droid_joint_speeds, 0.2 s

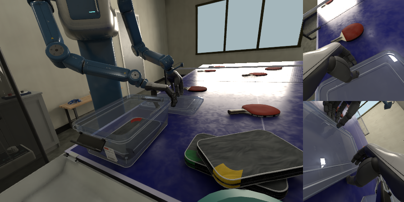R joints 32 -6 -95 63 3 -21 12, 443 400 31, 35 20 -92, 0 98 21, 62, tips 21 25 177, 30 108 178, 6 108 178, -18 109 173, -39 112 155. L joints -34 12 20 108 -4 -84 128, 247 579 31, 29 -4 -96, 69 -69 23, 27, tips 21 -42 176, 30 -90 178, 6 -90 177, -18 -91 172, -39 -94 155. Torso joints 667. Camera 1272 128 391, -92 20 -34, 24 96 -10

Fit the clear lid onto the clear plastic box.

[-0.02, -0.03, 0.01, -0.03, -0.01, 0.00, 0.00, 0.65, 0.005, 0.004, 0.000, 0.000, 0.000, 0.000, 0.000, 0.000, 0.000, 0.000, 0.000, 0.000, 0.000, 0.000, 0.000, 0.02, -0.01, -0.02, 0.00, -0.02, -0.02, 0.00, 0.81, 0.000, 0.000, 0.000, 0.000, 0.000, 0.000, 0.000, 0.000, 0.000, 0.000, 0.000, 0.000, 0.000, 0.000, 0.000, 0.000]
